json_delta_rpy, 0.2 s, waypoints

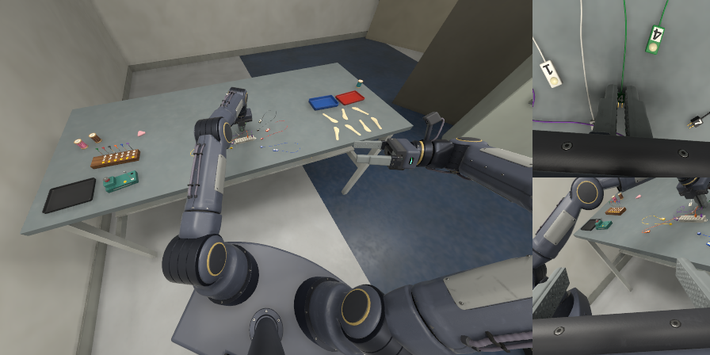R 451 -125 1141, -3 97 -23, 90 -7 -42, 110. L 722 384 866, 20 12 -97, 54 -84 1, 7. Camera 41 22 1521, 53 17 -83, 31 -95 0

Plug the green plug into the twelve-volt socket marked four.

{"right": {"position": {"x": 0.1, "y": 0.0, "z": 0.0}}, "left": {"position": {"x": -0.3, "y": -0.9, "z": 0.5}, "rotation": {"roll": -0.6, "pitch": -0.6, "yaw": 4.0}}}
